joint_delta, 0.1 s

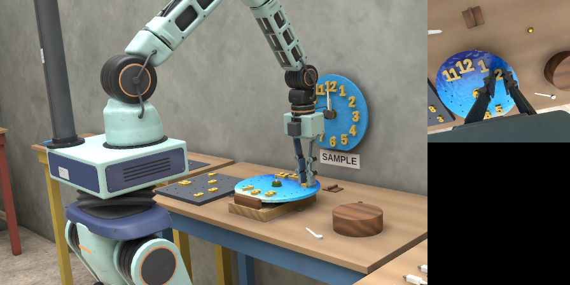R joints 14 45 6 105 -9 30 -5, 507 -83 80, 1 0 -100, 5 -100 0, 19. Torso joints 420. Base. Camera -622 -1126 535, 60 77 -21, 77 -63 -8

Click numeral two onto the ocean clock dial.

R494518498492500495504481 B500500500
